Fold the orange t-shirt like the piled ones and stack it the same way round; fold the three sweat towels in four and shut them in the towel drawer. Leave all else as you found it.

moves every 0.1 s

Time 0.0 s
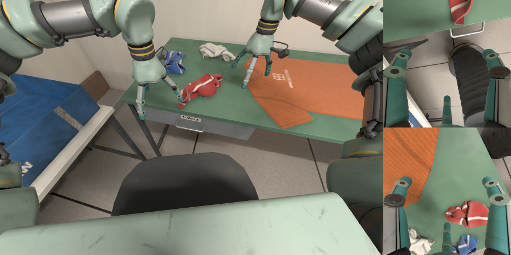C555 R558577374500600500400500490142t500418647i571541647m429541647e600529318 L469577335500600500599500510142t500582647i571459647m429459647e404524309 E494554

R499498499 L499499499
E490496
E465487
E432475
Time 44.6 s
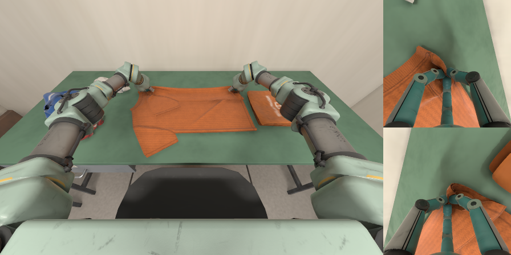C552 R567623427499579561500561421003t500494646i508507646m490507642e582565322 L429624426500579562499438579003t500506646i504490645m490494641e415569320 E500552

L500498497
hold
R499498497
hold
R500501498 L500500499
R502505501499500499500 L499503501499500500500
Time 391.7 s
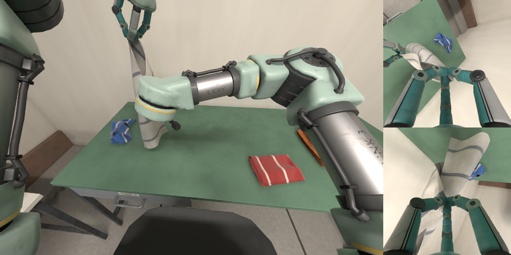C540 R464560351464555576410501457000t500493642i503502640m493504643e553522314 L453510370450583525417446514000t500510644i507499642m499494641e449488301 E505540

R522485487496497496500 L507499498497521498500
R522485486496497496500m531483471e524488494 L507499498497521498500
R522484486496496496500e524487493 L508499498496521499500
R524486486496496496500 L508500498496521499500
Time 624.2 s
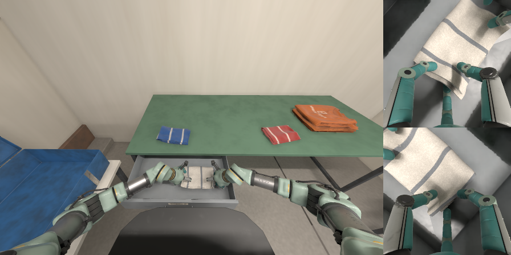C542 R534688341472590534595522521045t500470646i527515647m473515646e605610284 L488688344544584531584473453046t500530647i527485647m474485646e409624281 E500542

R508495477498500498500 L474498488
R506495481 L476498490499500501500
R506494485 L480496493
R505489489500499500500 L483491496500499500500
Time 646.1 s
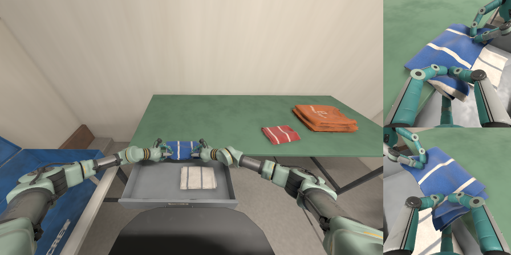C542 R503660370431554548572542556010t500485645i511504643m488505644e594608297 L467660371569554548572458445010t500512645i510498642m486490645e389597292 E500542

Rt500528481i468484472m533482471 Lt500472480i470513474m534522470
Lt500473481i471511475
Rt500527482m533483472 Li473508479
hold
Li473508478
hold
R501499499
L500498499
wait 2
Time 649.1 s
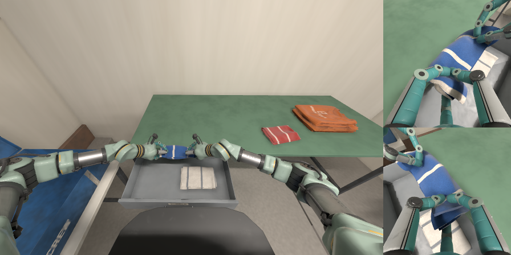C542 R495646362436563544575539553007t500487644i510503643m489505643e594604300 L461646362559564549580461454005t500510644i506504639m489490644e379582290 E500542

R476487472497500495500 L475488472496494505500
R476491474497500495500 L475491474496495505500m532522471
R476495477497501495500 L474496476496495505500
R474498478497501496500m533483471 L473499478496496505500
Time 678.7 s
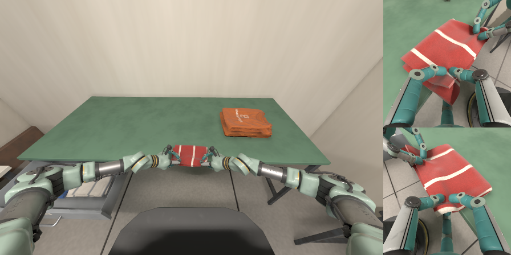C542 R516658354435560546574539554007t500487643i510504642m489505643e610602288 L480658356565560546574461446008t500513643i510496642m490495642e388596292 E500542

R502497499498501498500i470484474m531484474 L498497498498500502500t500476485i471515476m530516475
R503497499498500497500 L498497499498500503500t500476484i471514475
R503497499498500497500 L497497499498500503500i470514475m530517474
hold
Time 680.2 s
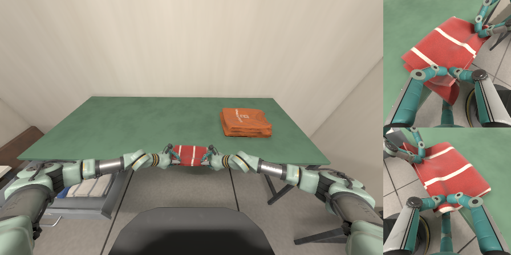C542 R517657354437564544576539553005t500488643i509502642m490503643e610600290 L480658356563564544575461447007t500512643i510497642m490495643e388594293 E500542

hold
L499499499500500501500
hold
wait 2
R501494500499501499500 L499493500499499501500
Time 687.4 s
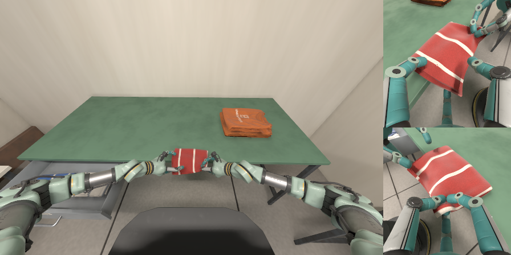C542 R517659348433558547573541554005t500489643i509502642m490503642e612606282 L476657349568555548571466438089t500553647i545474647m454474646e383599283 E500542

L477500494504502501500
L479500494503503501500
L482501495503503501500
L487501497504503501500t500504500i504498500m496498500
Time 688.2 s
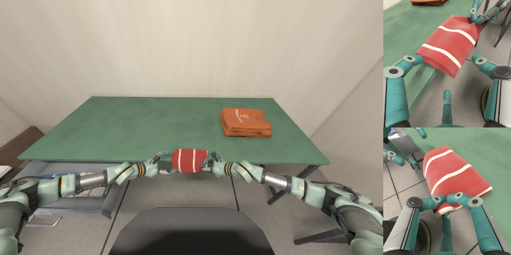C542 R517659348433558547573541554005t500489643i509502642m490503642e612606282 L468660349570552549568474431107t500562647i553470647m447470647e378595280 E500542

L501511509505503501500
L501509508505503501500
hold
hold
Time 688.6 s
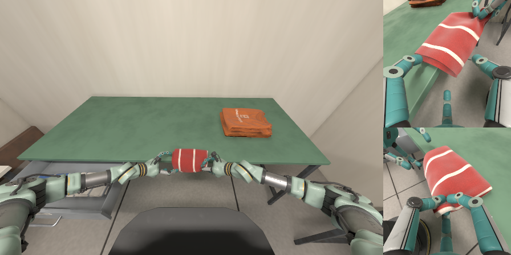C542 R517659348433558547573541554005t500489643i509502642m490503642e612606282 L468663351571550549566478428107t500562647i553469647m447470646e381596283 E500542

L500500500
hold
hold
hold
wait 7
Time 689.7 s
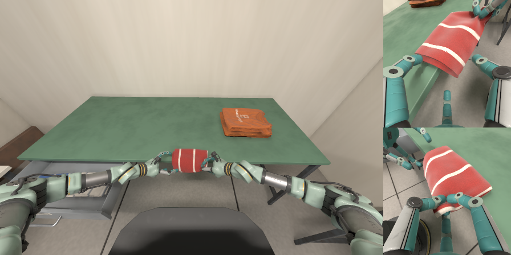C542 R517659348433558547573541554005t500489643i509502642m490503642e612606282 L468663351571550549566478428107t500562647i553469647m447470646e381596283 E500542

L503500501500503499500
L503500504500506499500
L503501508500509499500
L502502511501510500500
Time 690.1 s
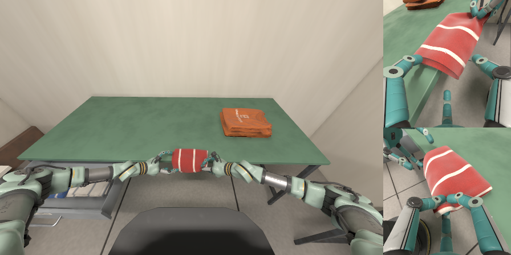C542 R517659348433558547573541554005t500489643i509502642m490503642e612606282 L469664353575549544560477424107t500562647i553469647m447470646e383592289 E500542

L502502512501510500500
L502502512500510500500
L503501510500510500500e524482530
L504500507500509500500e523486526
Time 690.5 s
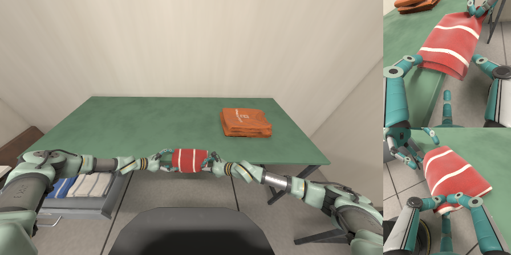C542 R517659348433558547573541554005t500489643i509502642m490503642e612606282 L470665357579549536551477417107t500562647i553469647m447470646e389585299 E500542

L506499504500507500500
L510499502
L515499501500503499500
L519499500
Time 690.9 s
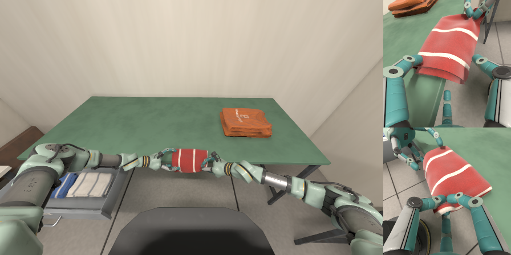C542 R517659348433558547573541554005t500489643i509502642m490503642e612606282 L473665358582548532547477415107t500562647i553469647m447470646e394583304 E500542

L522499500
L524498500501501500500
L524498499501501500500
L523498499501501499500
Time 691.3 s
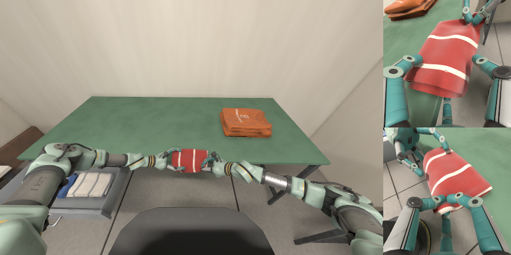C542 R517659348433558547573541554005t500489643i509502642m490503642e612606282 L481665358582548531545478414107t500562647i553469647m447470646e398585305 E500542

L520498499500501499500
L516499499500501499500
hold
L505499499
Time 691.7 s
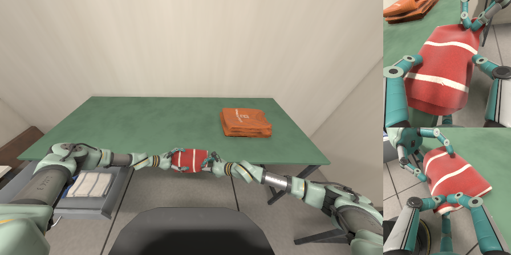C542 R517659348433558547573541554005t500489643i509502642m490503642e612606282 L486665358583547530544477413107t500562647i553469647m447470646e401586307 E500542

hold
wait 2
L500498498500499500500t500494500i496502500m505503500
L500497497499498500500
L499496497498497500500i496502500
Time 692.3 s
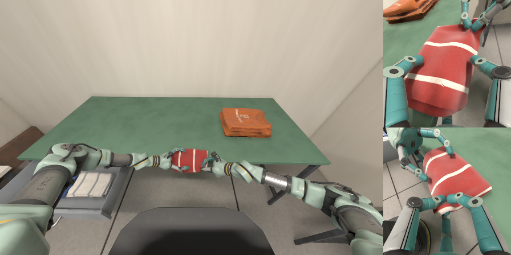C542 R517659348433558547573541554005t500489643i509502642m490503642e612606282 L486665358583547531545477414100t500557647i550471647m450471646e400586307 E500542

L499495496498497500500i496502500m505503500
L498495496498497500500i496502500m504502500
L499495496498497500500t500498500i496502500
L499495497498497500500t500497500
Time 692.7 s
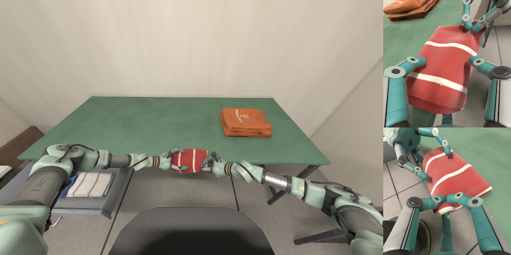C542 R517659348433558547573541554005t500489643i509502642m490503642e612606282 L486664357582548532548475416092t500555647i546473647m455474646e398586305 E500542

L499495498498496500500t500493500i495503500m504502500
L498495498498496500500t500490500i490506500m511506500
L498496498497496500500t500489500i490506500
L498495499497496500500t500497499i495503499m504503499
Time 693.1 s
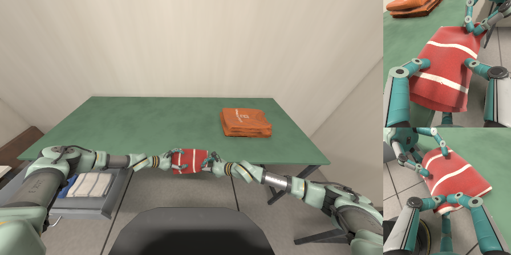C542 R517659348433558547573541554005t500489643i509502642m490503642e612606282 L485663357580549534552472419072t500545647i538478647m463478647e396586304 E500542

L499496499497496500500t500485496i481511495m518511495
L498496500497495500500t500496499i495503499m505503499
L498496500497495500500t500484497i483510495m518510495
L498496499497495500500t500504502i508496503m493496503
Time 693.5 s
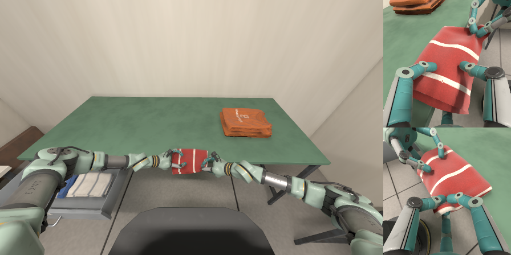C542 R517659348433558547573541554005t500489643i509502642m490503642e612606282 L484662357578550537556470423046t500534645i525485644m474485644e395587303 E500542

L499496499498496500500i509495503
L498497499498496500500t500508502i511494503
L498497499498495500500t500496500i496502500m504502500
L498497499497495500500t500489500i495503500m505503500
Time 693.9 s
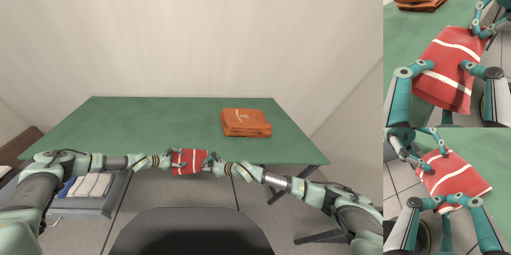C542 R517659348433558547573541554005t500489643i509502642m490503642e612606282 L484661358576551539559467426059t500538647i532482647m468482647e393588301 E500542

L498497499497495499500t500493500
L498497500498495499500t500495500i495503500m505502500
L499498499498495499500t500497499i494503498m506503498
L499498499498495499500t500487495i483510493m517510493
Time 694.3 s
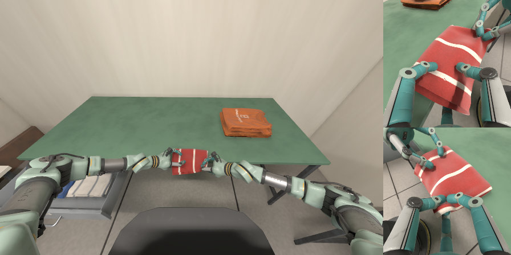C542 R517659348433558547573541554005t500489643i509502642m490503642e612606282 L483661358575552542563465431042t500529646i525486646m475485646e392591298 E500542

L498498499497496499500t500496499i495503498m505503498
L498498499497496499500t500491497i489506496m511506496
L498498498497495499500t500507503i509495504m491495504
L499498498498495500500i510494505m490494505
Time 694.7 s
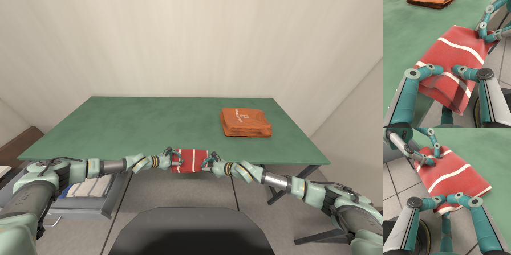C542 R517659348433558547573541554005t500489643i509502642m490503642e612606282 L482661358573553544566462435024t500522644i517491644m483490644e391593296 E500542

L499498498498495500500t500502503i504497504m496498504
L498497499498496500500t500497501i497501501m503502501
L498498499498496499500t500495500i494503499m506503499
L498497499498497499500t500492497i489506495m511506495
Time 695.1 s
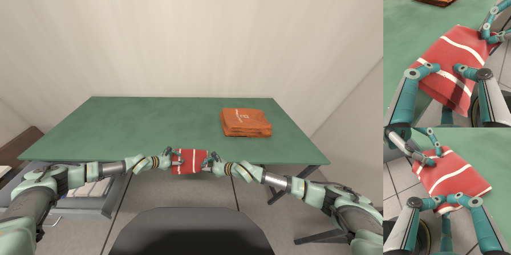C542 R517659348433558547573541554005t500489643i509502642m490503642e612606282 L482660358571553546569460440031t500523647i520488647m479488647e390597293 E500542

L498498498498497500500t500482492i477513487m524513487
L498498498498497500500t500478488i473515482m527516482
L499498498498497500500t500487494i483509490m517510490
Lt500493497i489504495m511505495
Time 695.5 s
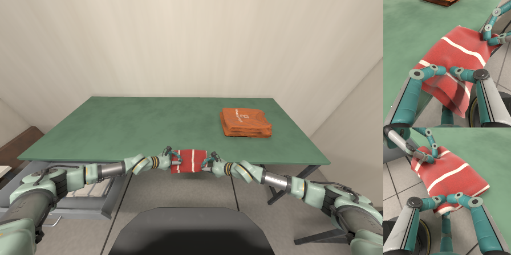C542 R517659348433558547573541554005t500489643i509502642m490503642e612606282 L481660358570554547571458443011t500514643i512496643m488494643e389598291 E500542

Lt500497499i493501498m507503498
L499499499500499500500t500498500i496500499m504502499
Lt500495499i493502497m508503497
Lt500485493i480509488m520511488
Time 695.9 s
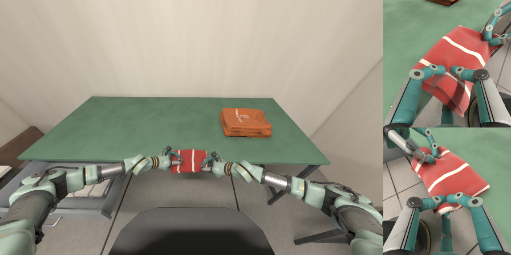C542 R517659348433558547573541554005t500489643i509502642m490503642e612606282 L481660358569555548572458444014t500516645i513495644m487493645e389599290 E500542

Lt500474484i469516475m532518474
Lt500472482i466517471m534519471
Lt500473482m533518471
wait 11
R500495498 L500494498500500501500
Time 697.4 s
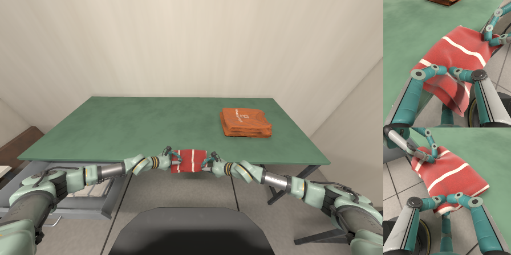C542 R517659348433558547573541554005t500489643i509502642m490503642e612606282 L481660358569554548572458444009t500513644i511497643m489494644e389599290 E500542

R500491497 L501489497
R500486497e503491505 L501484497499500502500
R500483497499500499500e504490506 L501481497
R500482497e504489507 L501479497499500502500
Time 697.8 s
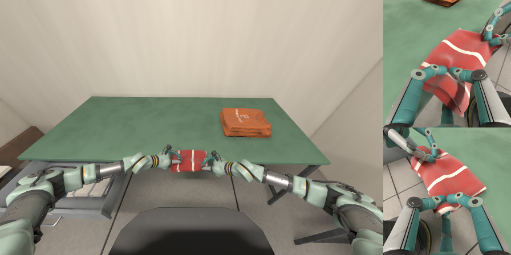C542 R517656347433558547573541554005t500489643i509502642m490503642e613604282 L481656358568556547572459445009t500512644i511497643m489494644e388597291 E500542

R499482496499500499500 L500480496
R496483495499500498500 L497481495498500502500
R492483495498500497500 L493482495498500503500
R486484494498500496500 L487484494497500504500
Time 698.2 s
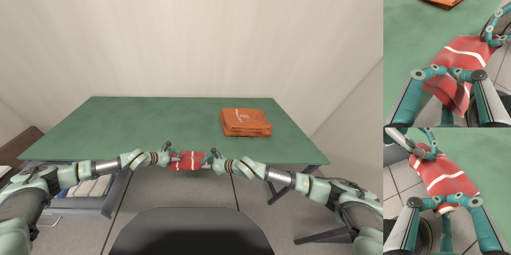C542 R516651346434560546574540554005t500489643i509502642m490503642e614602284 L480651357567558546574459446008t500512644i511497643m489494644e386593291 E500542

R480484493497499496500 L481484492497500504500
R475485492497499496500 L476485491497500504500
R472485491497499496500 L473485491498500504500
R471486491498499496500 L472486491498500504500
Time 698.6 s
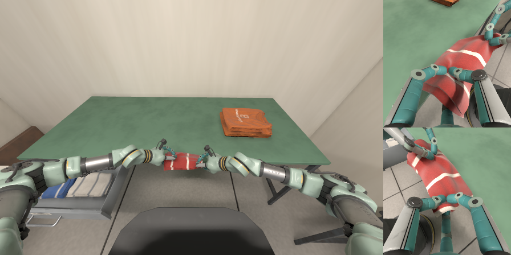C542 R509646344437564543575539553005t500489643i509502642m490503643e609601289 L473646354564563545575461447008t500512644i511497643m489494644e381587290 E500542

R473487491498500496500 L473488492497500504500
R477489492497500496500 L477489493497501504500e488475498
R481491494497500496500 L481492494497500504500e492478500
R489494496 L488494496498500503500e495486500
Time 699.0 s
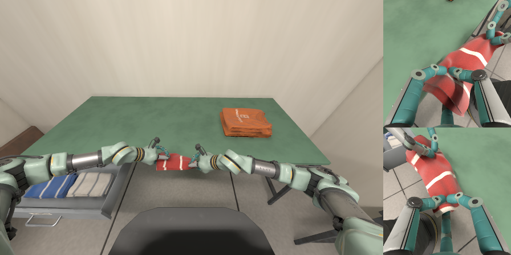C542 R500643342439568541577537552005t500489642i509502642m490503643e603601295 L465643352561567543577463448008t500512644i511497643m489494644e376579288 E500542

L495496497e498492501
hold
hold
hold
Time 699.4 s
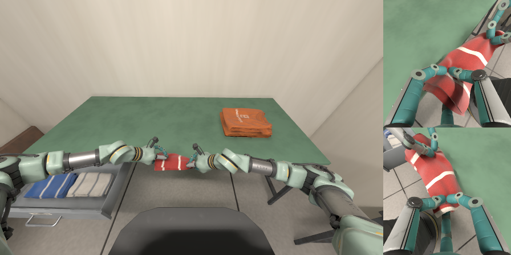C542 R499642341440569540577536552005t500489642i509502642m490503643e601601297 L464642352560568542577463448008t500512644i511497643m489494644e375577288 E500542

hold
hold
B500502500
B500506500
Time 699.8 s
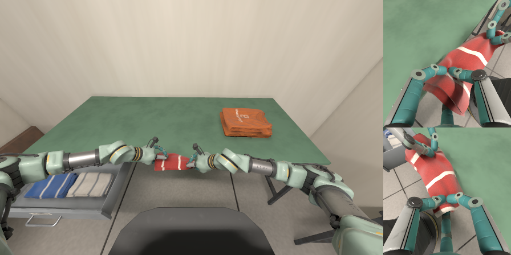C542 R499642341440569540577536552005t500489642i509502642m490503643e601601297 L464642352560568542577463448008t500512644i511497643m489494644e375577288 E500542

B499512500
B498519500
B498526500
B497532500
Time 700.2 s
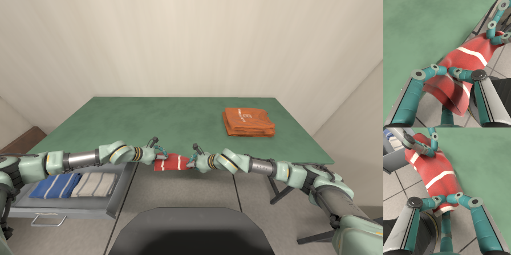C542 R498642341440569540577537552005t500489642i509502642m490503643e600601297 L463642352560568542578464448008t500512644i511497643m489494644e374577287 E500542

B497538500
R499498499500500499500 B497543500
B496547501
B496551501
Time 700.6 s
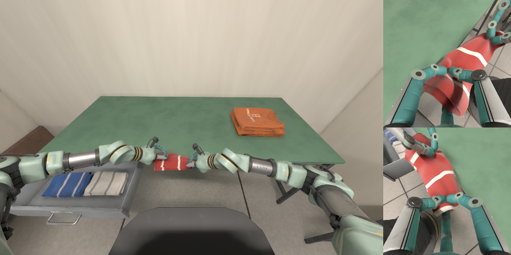C542 R499642341440569540577536552005t500489642i509502642m490503643e601601297 L464642352560568542577463448008t500512644i511497643m489494644e375577287 E500542

B496556500
B495560500
B495563500
B495565501
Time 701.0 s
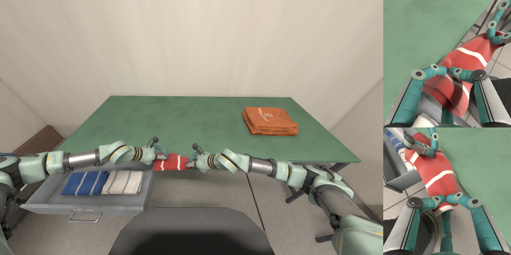C542 R499642341441570540577536552005t500489642i509502642m490503643e601601297 L464642352560568542577463448008t500512644i511497643m489494644e375577288 E500542

B494566501
B494567500
B495568500
B495569501
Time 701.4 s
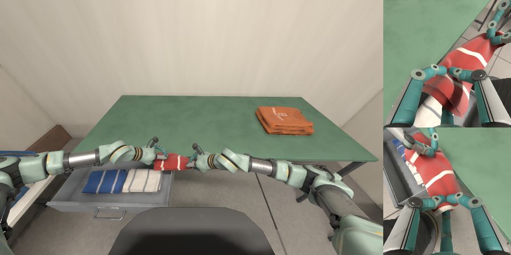C542 R499642342441570540577536552005t500489642i509502642m490503643e601601297 L464642352560568542577463448008t500512644i511497643m489494644e375577288 E500542

B494568501
B494566500
B495564500
B495562500
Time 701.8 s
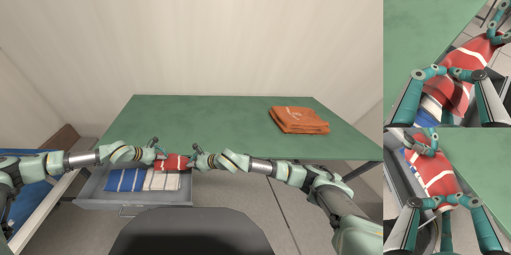C542 R499642342441570540578536552005t500489642i509502642m490503643e602601297 L464642352560568542577463448008t500512644i511497643m489494644e376577288 E500542

B495559501
B496555501
B496551500
R502499499 B496547500
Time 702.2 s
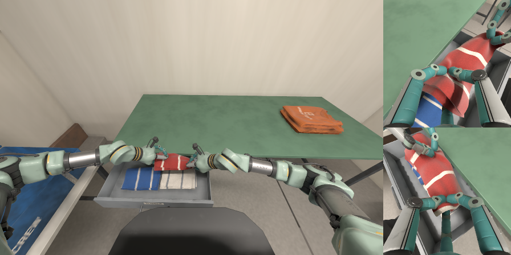C542 R499642341441570540578536552005t500489642i509502642m490503643e602601297 L464643352560568542577463448008t500512644i511497643m489494644e376577288 E500542

B497542500
B498536500
B498530500
B498524500
